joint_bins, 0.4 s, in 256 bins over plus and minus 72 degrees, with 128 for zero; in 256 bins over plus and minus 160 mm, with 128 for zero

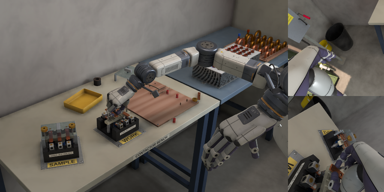R joints 98 49 -101 75 88 -36 -11, 740 -300 89, 33 -12 -94, 79 59 20, 3, tips 18 33 106, 19 58 108, 6 45 63, -10 43 56, -22 42 51. L joints 130 57 -84 88 91 -98 31, 527 337 390, 0 0 -100, -100 0 0, 96, tips 15 12 123, 21 -106 124, 4 -106 125, -13 -107 122, -28 -104 102. Torso joints 555. Base. Camera 836 895 904, -16 -84 -51, -99 17 3

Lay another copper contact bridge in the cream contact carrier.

127 127 129 126 133 124 126 0 128 128 128 128 128 128 128 128 128 128 128 128 128 128 128 128 128 128 128 128 128 128 255 128 128 128 128 128 128 128 128 128 128 128 128 128 128 128 128 128 128 128
